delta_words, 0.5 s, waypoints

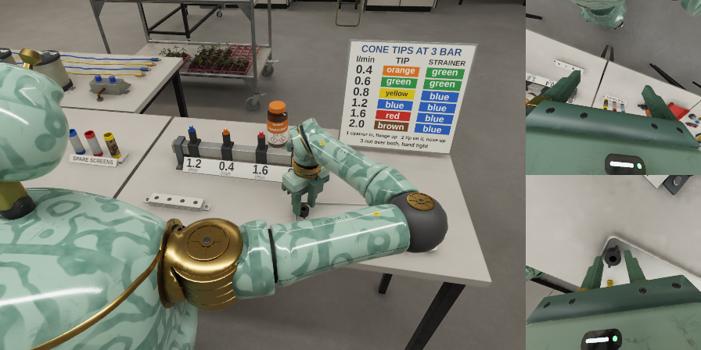R 82 643 601, -1 100 -1, 82 1 57, 38. L -482 303 513, 0 100 1, -100 0 5, 110. Base. Camera 674, -2 66 75, 100 4 0

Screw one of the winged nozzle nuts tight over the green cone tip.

R down 3 tipaway 0 close 16 L right 0 B500500500
